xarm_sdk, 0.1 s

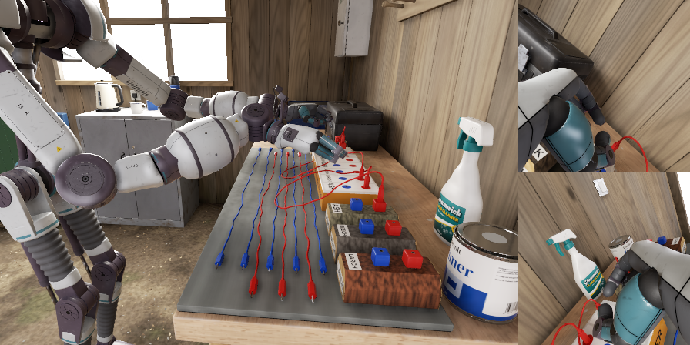R 884 -85 147, 86 17 -48, 26 -95 14, 4, tips 24 41 133, 27 76 135, 8 54 93. L 898 336 157, 70 -61 -37, -68 -73 -9, 4, tips 25 -41 133, 27 -75 135, 9 -54 92. Base. Camera 741 -882 377, -9 94 -33, 100 9 0
right.set_servo_cartesian([884.2, -85.3, 147.4, 164.1, -60.2, 29.3])
right.set_gripper_position(29)
right.move_thumb(24.1, 40.8, 132.8)
right.move_index(26.6, 76.2, 135.2)
right.move_middle(8.4, 54.3, 92.6)
left.set_servo_cartesian([897.9, 336.1, 156.9, -165.9, -67.5, -55.9])
left.set_gripper_position(27)
left.move_thumb(24.5, -40.6, 132.9)
left.move_index(26.5, -75.3, 135.1)
left.move_middle(8.8, -54.1, 92.4)
base.move(0.0, 0.0, 0.0)

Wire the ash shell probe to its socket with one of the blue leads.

right.set_servo_cartesian([856.4, -112.8, 157.7, 160.2, -52.7, 38.1])
right.set_gripper_position(18)
right.move_thumb(24.1, 42.7, 132.3)
right.move_index(26.6, 74.2, 134.7)
right.move_middle(8.4, 54.3, 90.5)
left.set_servo_cartesian([870.0, 349.3, 164.5, -163.5, -59.0, -61.5])
left.set_gripper_position(24)
left.move_thumb(24.4, -40.0, 132.9)
left.move_index(26.5, -74.9, 135.0)
left.move_middle(7.8, -54.0, 92.8)
base.move(-0.3, 0.0, 0.0)
